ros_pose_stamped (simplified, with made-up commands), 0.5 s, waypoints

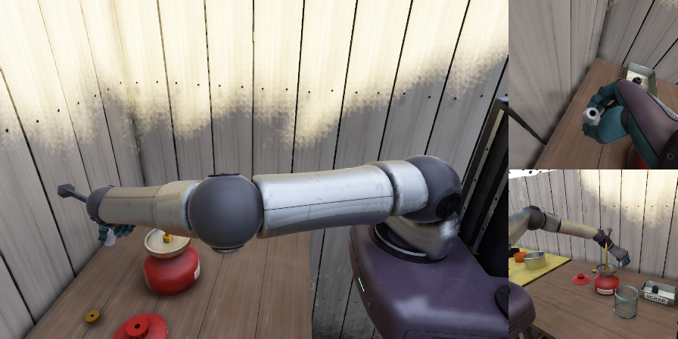R 759 -134 919, 43 -1 -90, -2 -100 0, 24, tips 15 28 124, 22 66 125, 4 67 125, -12 61 122, -27 63 109. Base. Camera 311 483 1457, 8 -88 -46, -100 -9 1
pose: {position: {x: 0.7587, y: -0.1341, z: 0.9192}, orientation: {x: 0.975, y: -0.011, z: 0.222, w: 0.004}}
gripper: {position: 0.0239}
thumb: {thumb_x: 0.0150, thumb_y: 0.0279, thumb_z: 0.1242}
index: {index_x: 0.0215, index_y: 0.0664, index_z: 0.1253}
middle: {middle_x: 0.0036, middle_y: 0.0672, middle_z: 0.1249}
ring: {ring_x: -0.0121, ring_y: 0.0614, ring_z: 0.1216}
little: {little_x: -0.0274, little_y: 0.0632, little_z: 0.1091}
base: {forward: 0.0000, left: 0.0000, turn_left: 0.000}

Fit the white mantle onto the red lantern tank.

pose: {position: {x: 0.6485, y: -0.1139, z: 1.0859}, orientation: {x: 0.976, y: -0.061, z: 0.210, w: 0.017}}
gripper: {position: 0.0093}
thumb: {thumb_x: 0.0152, thumb_y: 0.0341, thumb_z: 0.1230}
index: {index_x: 0.0213, index_y: 0.0627, index_z: 0.1244}
middle: {middle_x: 0.0037, middle_y: 0.0646, middle_z: 0.1241}
ring: {ring_x: -0.0121, ring_y: 0.0613, ring_z: 0.1216}
little: {little_x: -0.0273, little_y: 0.0631, little_z: 0.1091}
